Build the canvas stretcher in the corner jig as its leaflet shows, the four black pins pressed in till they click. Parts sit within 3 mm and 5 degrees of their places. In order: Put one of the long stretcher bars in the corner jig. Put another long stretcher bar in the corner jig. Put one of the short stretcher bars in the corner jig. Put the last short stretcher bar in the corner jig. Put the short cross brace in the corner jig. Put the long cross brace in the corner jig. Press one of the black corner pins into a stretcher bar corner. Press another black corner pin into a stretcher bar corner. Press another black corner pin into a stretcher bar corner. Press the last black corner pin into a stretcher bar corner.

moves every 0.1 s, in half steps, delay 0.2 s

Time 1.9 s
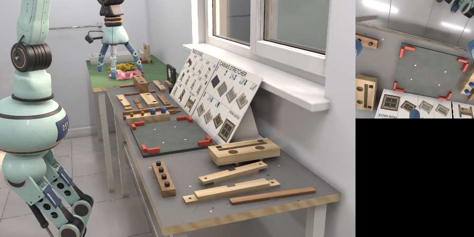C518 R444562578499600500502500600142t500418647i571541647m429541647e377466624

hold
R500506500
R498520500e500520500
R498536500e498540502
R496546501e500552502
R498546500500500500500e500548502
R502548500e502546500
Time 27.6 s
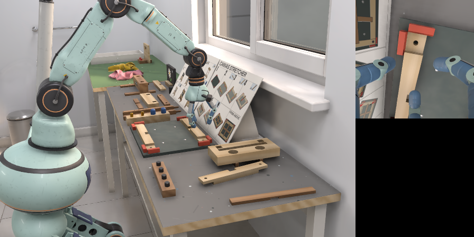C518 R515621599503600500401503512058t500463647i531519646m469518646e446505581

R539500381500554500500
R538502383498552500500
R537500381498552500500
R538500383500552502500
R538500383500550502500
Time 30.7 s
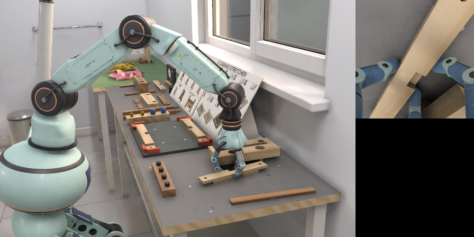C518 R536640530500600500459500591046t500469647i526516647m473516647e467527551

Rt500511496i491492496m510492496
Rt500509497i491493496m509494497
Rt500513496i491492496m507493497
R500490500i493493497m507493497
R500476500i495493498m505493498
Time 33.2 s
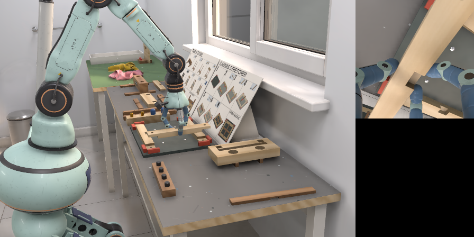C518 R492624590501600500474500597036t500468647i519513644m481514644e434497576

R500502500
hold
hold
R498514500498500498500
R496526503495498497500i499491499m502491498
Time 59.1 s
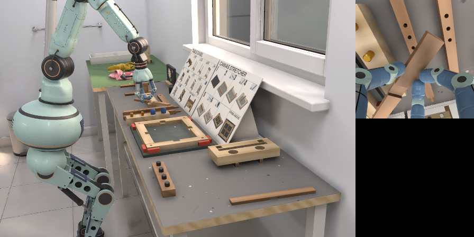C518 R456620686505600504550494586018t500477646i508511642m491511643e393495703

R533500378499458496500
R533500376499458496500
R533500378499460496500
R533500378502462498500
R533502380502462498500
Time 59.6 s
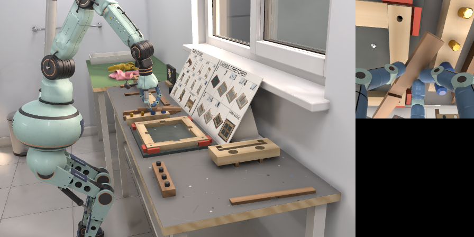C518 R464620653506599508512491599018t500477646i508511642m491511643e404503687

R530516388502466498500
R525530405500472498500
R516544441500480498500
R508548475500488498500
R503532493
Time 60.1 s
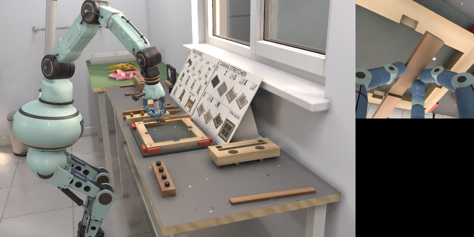C518 R472623623504599513480488597018t500477646i508511642m491511643e413519667

hold
hold
hold
hold
R502504502503498504500
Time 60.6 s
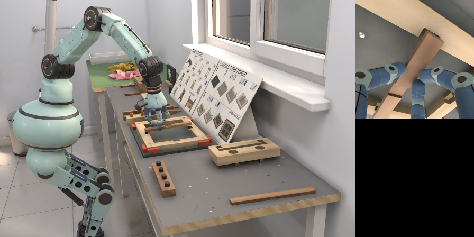C518 R473630620504599513475488596018t500477646i508511642m491511643e416524664

R504510499507498507500
R504512499
R500510502502500502500
R500506500
R502506498
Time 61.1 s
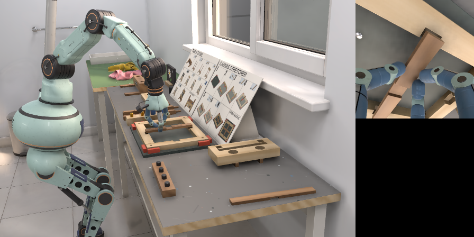C518 R473632620501599516474485595018t500477646i508511642m491511643e417527662

R500506498
R498504502
R498506502
R500508500
R500510500
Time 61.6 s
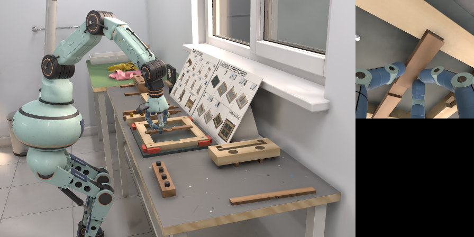C518 R473633620501599516474484595018t500477646i508511642m491511643e418528662

R500508500
hold
hold
Rt500511496i498495498m503495498
R500500500t500504498i505499501m495499501
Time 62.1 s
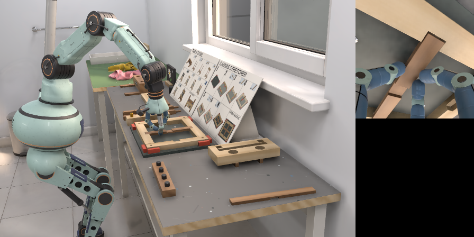C518 R473635620501599516474484595018t500477646i508511642m491511642e418529661

Rt500495500i514504503m487504503
Rt500492501i517506504m484506504
R500500500t500492501i517506504m484505503
R500496500t500496500i510502502m491502501
R500474500t500499500i504499501m496500501
R502450502i500499500m500499500
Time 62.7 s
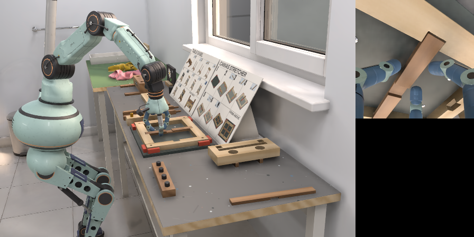C518 R473635620501599516474484595044t500469647i525517646m475516646e418529661

R518434512498500500500i499499500
R538432525494502501500
R560456540492502501500
R574482548490504501500
R582496553488504502500
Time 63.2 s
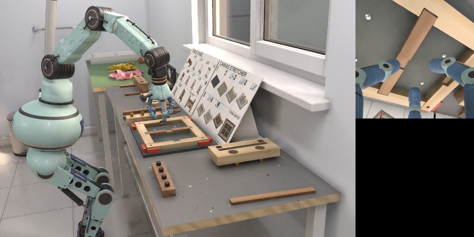C518 R479620623501599513475487596046t500469647i527515647m474515646e417524666

R582498553488504500500
R580500551490504499500
R576500548490504499500
R562502539492502499500
R547502530
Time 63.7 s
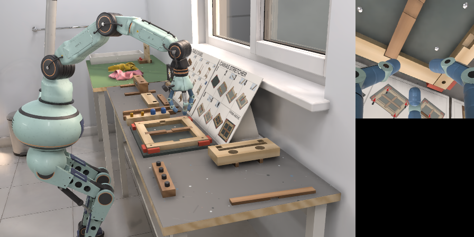C518 R500619636500600503479497598045t500469647i527515647m474515646e426531673

R524500515
hold
hold
hold
hold
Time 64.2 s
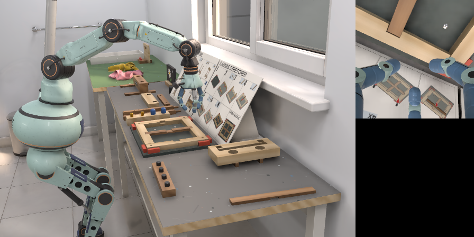C518 R509619642500600500479500598045t500469647i526515647m474515646e431538676

R500500500 B500499500
B500497500
B500495500
B500492500
B500490500
B500487500
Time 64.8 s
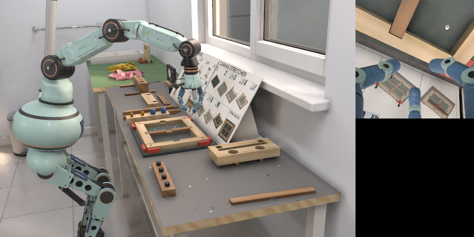C518 R509619640500600500479500598045t500469647i526515647m474515646e431537675

B500485500
B500484499
B500482499
B500479500
B500477500
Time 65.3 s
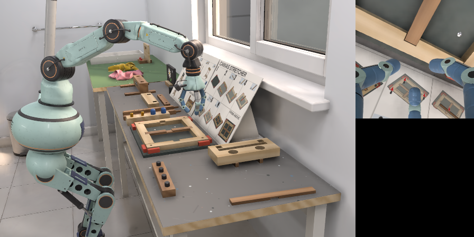C518 R511619632500600500479500598045t500469647i526515647m474515646e433537668

B500475500
B500474499
B500472499
B500470499
B500468500
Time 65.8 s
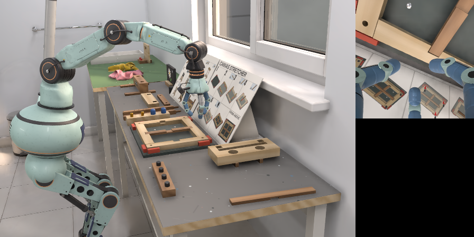C518 R515619620500600500480500598045t500469647i526515647m474515646e436537656

B500467500
B500466500
B500465499
B500464499
B500463499
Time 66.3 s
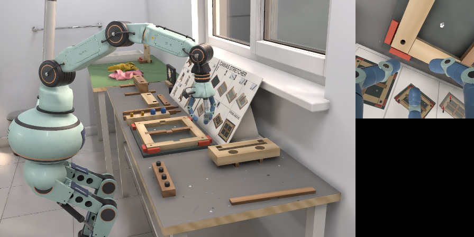C518 R519619603500600500480500598045t500469647i526515647m474515646e441537639

B500461500
B500461500
B500461499
B500461499
B500460499
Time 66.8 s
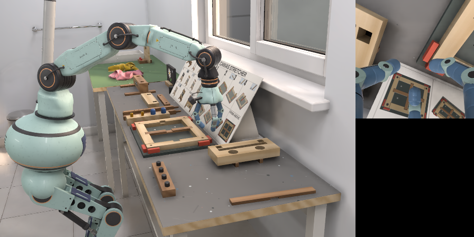C518 R524619582500600500480500598045t500469647i526515647m474515646e446537620

B500459499
B500459499
B500459500
B500460500
B500460499
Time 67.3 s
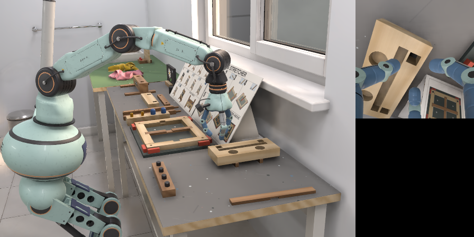C518 R530619560500600500480500598045t500469647i526515647m474515646e452537598

B500460499
B500461499
B500462499
B500462499
B500463500
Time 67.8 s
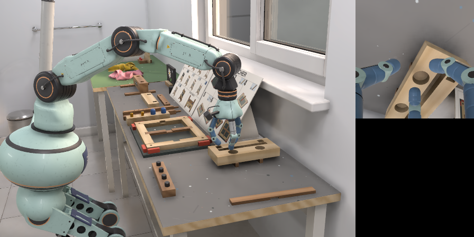C518 R535619539500600500481500598045t500469647i526515647m474515646e457537577

B500464500
B500465500
B500467499
B500468499
B500469499
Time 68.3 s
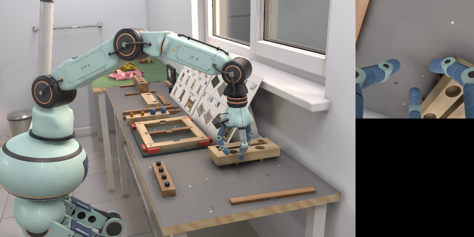C518 R540619520500600500481500598045t500469647i526515647m474515646e462537558

B500471500
B500473500
B500475500
B500477499
B500478499
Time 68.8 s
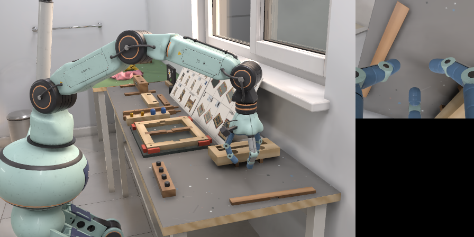C518 R544619505500600500481500598045t500469647i526515647m474515646e466537542

B500480500
B500482500
B500485500
B500487500
B500489500
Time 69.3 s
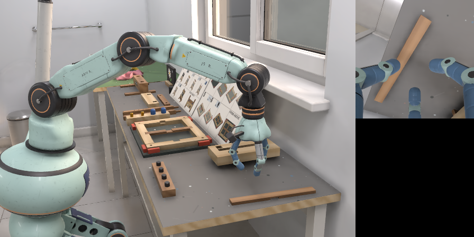C518 R546619494500600500481500598045t500469647i526515647m474515646e469537531

B499491500
B499493500
B500495500
hold
hold
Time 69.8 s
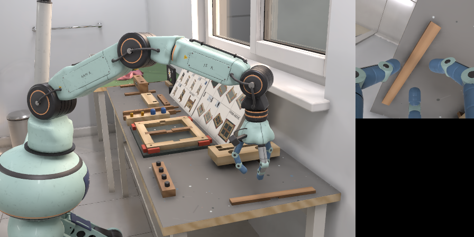C518 R547619489500600500481500598045t500469647i527515647m474515646e470537525

hold
hold
hold
R501518506
R502538512
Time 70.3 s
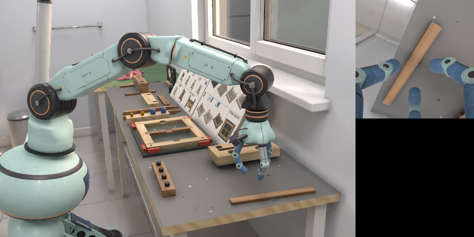C518 R548619489500600500481500598045t500469647i526515647m474515646e470537525

R505558518
R505568520
R504568516
R503558508
R500542502
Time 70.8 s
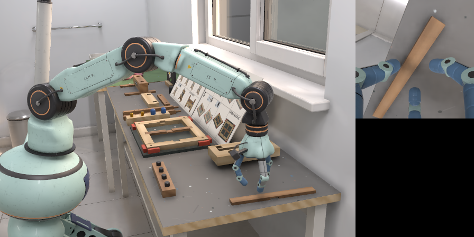C518 R548632492500600500481500598045t500469647i526515647m474515646e472541526

R500528500
R500514500
hold
hold
R500504500t500512500i490494500m510494500
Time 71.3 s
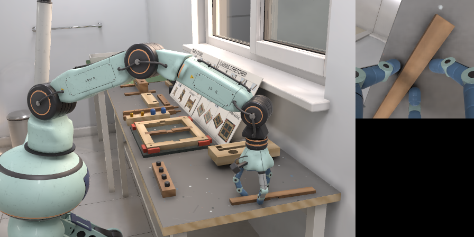C518 R548641493500600500481500598045t500469647i526515646m474515646e474545526

hold
Rt500512500i490494500m510494500
Rt500503498i498498498m502498498
Rt500508495i494495495m506494495
Rt500513493i488491492m512490492
hold
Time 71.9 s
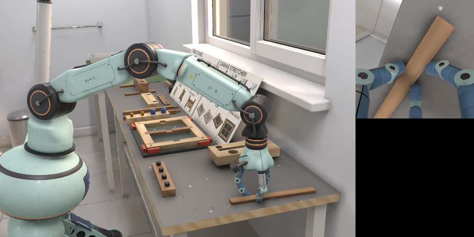C518 R548640493500600500481500598031t500476648i520513647m481513647e474545526

Rt500514495i492491496m508490495
Ri498491498m503490497
Rt500514494
R500500500i499490498m502489497
R500496500
R500486500
R500474500t500515494i500490498m501489497
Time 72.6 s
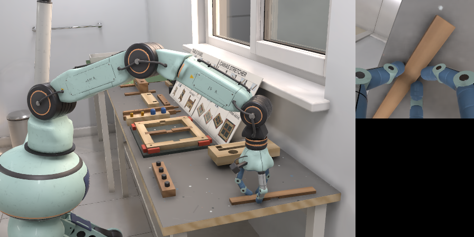C518 R548641493500600500481500598022t500476646i513511643m488510644e474545526

R500462500
R500454500i501490498m500489497
R500452500
R500460500t500516493i502490499m499489498
R500476500
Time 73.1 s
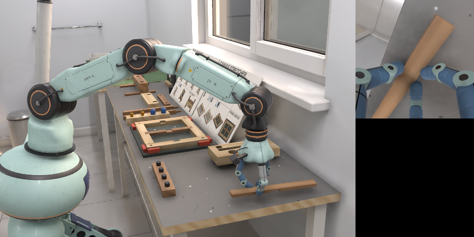C518 R548633493500600500481500598022t500475647i513510643m487510644e473541526

hold
hold
hold
R494472511500494500500
R486444528500484500500
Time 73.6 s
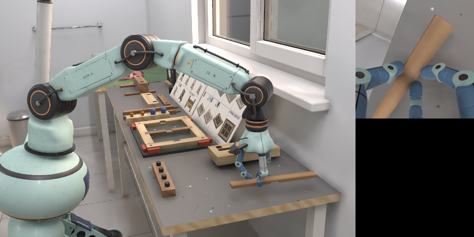C518 R548628493500600500481500598023t500475647i513510644m487510644e472539527

R471428553500474500500
R457432577500468500500
R447456597500464500500
R439482608500462502500
R437498612500460502500
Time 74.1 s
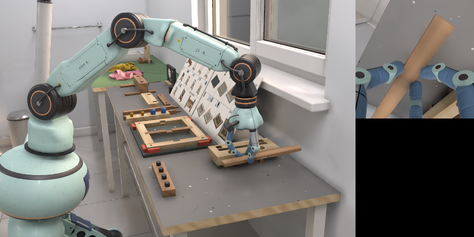C518 R541613506501600500461500592023t500475647i513510644m487509644e465524534

R438500614500456502500t500517492i502490498
R436500614500456502500
R437500612502456502500
R438500614502456502500
R438500614502454502500
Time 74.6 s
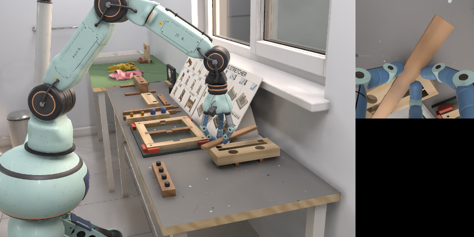C518 R525612537500600500429500570023t500475647i513510644m487509644e451507550

R437500612502454502500
R437500612500454502500
R438500614500456500500
R438500614502456502500
R438500614502458502500
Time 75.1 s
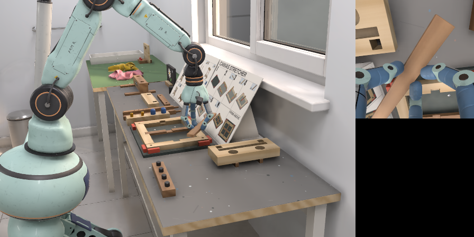C518 R508612567500600499406500534023t500475647i513510644m487509644e439498561

R438502614502458502500
R438508614502460502500
R443520607502462502500
R454550587502464502500
R468578559502470502500
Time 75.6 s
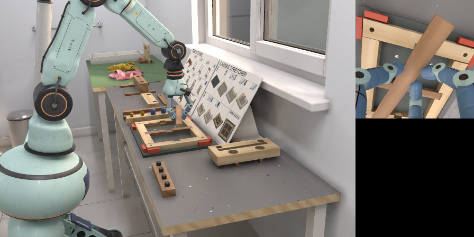C518 R491613598500600500400500495023t500475646i513510644m487509644e430495568

R485578533502478502500
R496562513502486500500
R500536502
hold
hold
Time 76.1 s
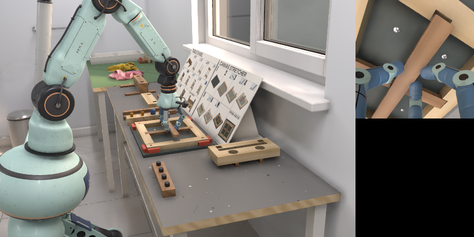C518 R485630609499600500404499474023t500475646i513510644m487509644e438501577

hold
R499502494501500496500
R497504490503500493500
R497506492503500495500
R497506496
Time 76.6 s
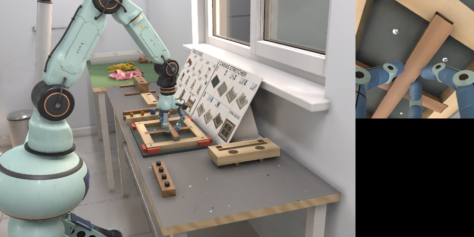C518 R485631609501600501404501474023t500475646i513510644m487509644e438501577

R502506500
R504504501
R500504500
R496504501
R496504503
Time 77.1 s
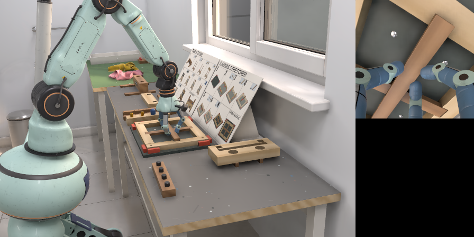C518 R485632608502600502404503474023t500475646i513510644m487509644e438501577

R500506502
R502506500
R501504496
R502502498
R500502502
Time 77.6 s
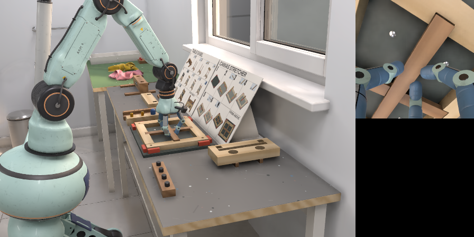C518 R485634608502600502404503474023t500475647i513510644m487509644e439501577

R500504502
R500504500
hold
R500502500
hold
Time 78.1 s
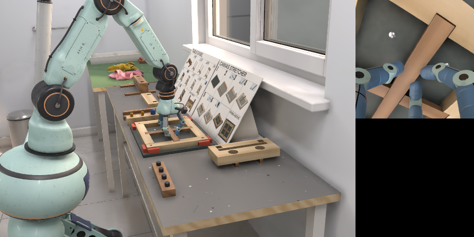C518 R485635608502600502404503474023t500475646i513510644m487509644e440502577

R500500500
Rt500513495i500496500m502495499
Rt500505499i501497500m500497500
R500498500t500499500i501500500m499500500
Rt500497500i503501500m497501500
Rt500496499i504502500m495502500
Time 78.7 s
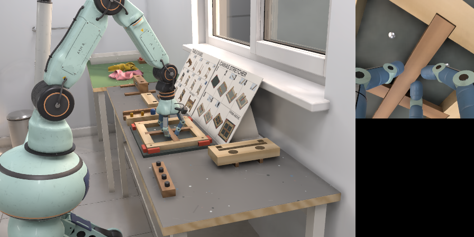C518 R485635608502600502404503474023t500475647i514510644m487510644e440502578

hold
R500496500t500499500
R500472500i505502501m495502501
R499448494500502500500i506502502m494502502
R495438464500516500500i506502502m494502502
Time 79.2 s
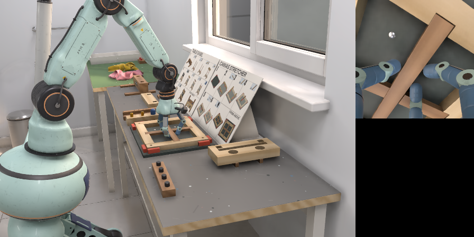C518 R485634608502600502404503474032t500470646i517512644m483512644e439502577

R494442432500532500500
R492464406498548502500i503500501
R492488392498558502500m498500500
R494500390498562502500m499500500
R493502394498562502500
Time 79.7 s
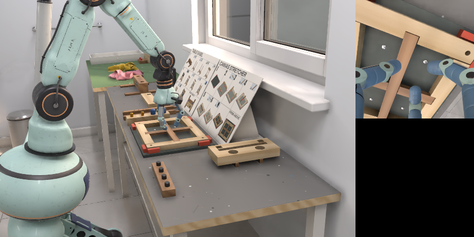C518 R484621595503600502400503495041t500471647i524514646m476514646e429494568

R491502398498564502500
R494500400498564502500
R493500398498564502500
R493502396498564500500
R493502394498564500500
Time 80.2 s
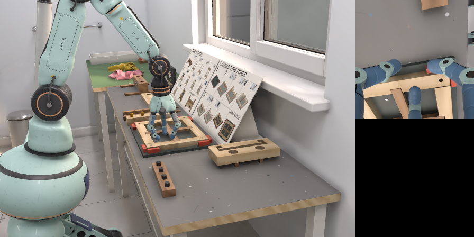C518 R482621567501600501414501551042t500471647i525514647m475514646e424491561

R492502392498562502500
R495508394498558502500
R494516402498554502500
R495530436498538502500
R497540468498522500500
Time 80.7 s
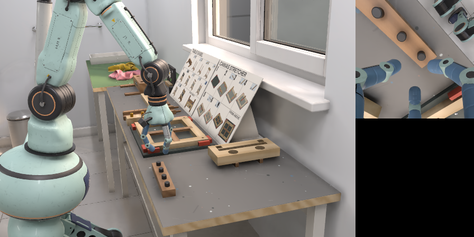C518 R479621539501600501456500590042t500471647i525514647m475514646e425491555

R501530490498510500500
Ri500501500
R500502500
hold
R500504500t500505500i496497500m504498500
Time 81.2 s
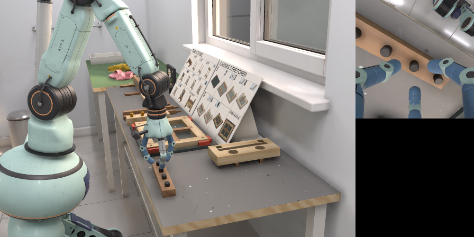C518 R479628530500600500474500597042t500471647i525514647m475514646e431494551

R502516502i496497500
R504530501t500505500i496497500m504498500
R504530501t500505500i496498500m504497500
R500522500t500505500i496498500m504497500
R500510500500500498500t500505500i496498500m504497500
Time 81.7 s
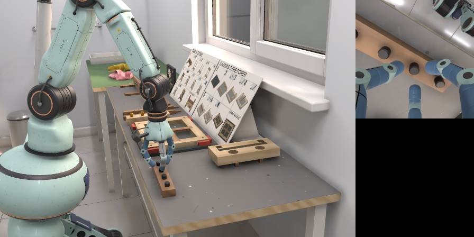C518 R479631530500600500474500597033t500475647i521512647m479513646e434496550

Rt500505500i496497500m504498500
Rt500505500i496497500m504498500
Rt500505500i496497500m504498500
Rt500505500i495498500m504498500
Rt500505500i495498500m504498500
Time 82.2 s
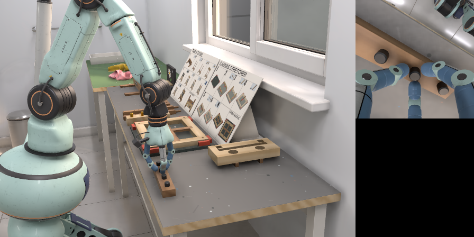C518 R479634530500600500474500597019t500483647i516509647m484509647e437497550

Rt500500499i499500500m504497500
R500502500t500506497i493496496m507496496
Rt500516491i480488487m519489487
Rt500525485i470483477m529484477
R500498500t500527482i468481473m531483474
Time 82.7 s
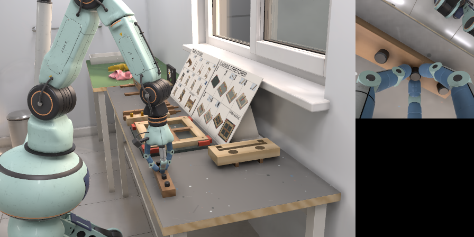C518 R479634530500600500474500597013t500486647i513507647m488507647e437497550

R500494500t500526483
R500480500
R499464504
R495446519
R490438540
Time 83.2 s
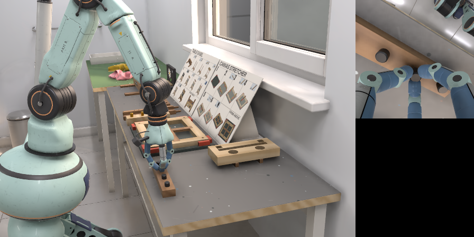C518 R479632530500600500474500597009t500489646i511507646m489506646e435496550

R483458567
R479486590
R476500600
R474500603
R474500603
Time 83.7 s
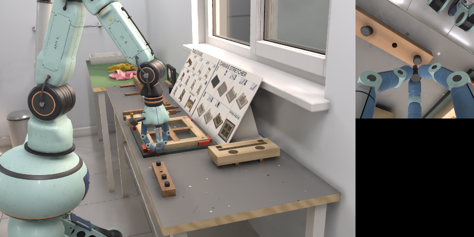C518 R476621544501600499474501597009t500489646i511507646m489506646e422490557

R476502600
R476502600502500502500
R480504596
R484516571
R490526544
